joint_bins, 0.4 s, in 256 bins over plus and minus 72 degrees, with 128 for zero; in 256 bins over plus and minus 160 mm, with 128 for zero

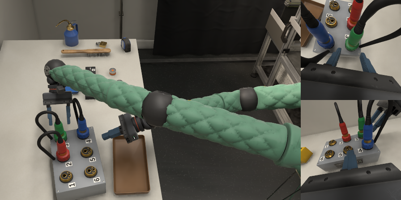R joints 58 -19 -71 70 -155 37 25, 724 623 139, 43 84 -34, 89 -45 0, 0. L joints 96 35 -130 33 -83 107 139, 903 716 131, -55 35 -76, 53 85 0, 59. Torso joints 647. Camera 46 1106 1183, 49 -51 -71, -67 -74 8

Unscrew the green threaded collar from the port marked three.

128 128 128 128 128 128 128 0 129 135 128 140 127 125 133 136 128
